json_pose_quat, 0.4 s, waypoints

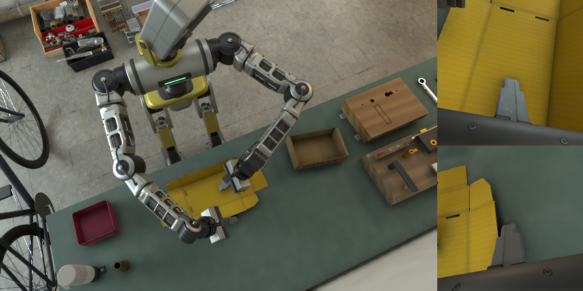R 592 37 17, -2 70 -71, 100 3 0, 0. L 465 41 18, 3 -58 -81, -100 -3 -1, 0. Base. Camera 740 -31 1081, -38 10 -92, 33 94 -4
{"right": {"position": [0.592, 0.037, 0.017], "rotation": [0.273, -0.642, -0.665, -0.265], "gripper": 0.000}, "left": {"position": [0.465, 0.041, 0.018], "rotation": [0.210, 0.684, -0.662, 0.222], "gripper": 0.000}, "base": [0.000, 0.000, 0.000]}

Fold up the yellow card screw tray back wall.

{"right": {"position": [0.594, 0.036, 0.015], "rotation": [0.275, -0.642, -0.665, -0.267]}, "left": {"position": [0.466, 0.042, 0.008], "rotation": [0.209, 0.687, -0.661, 0.217]}}
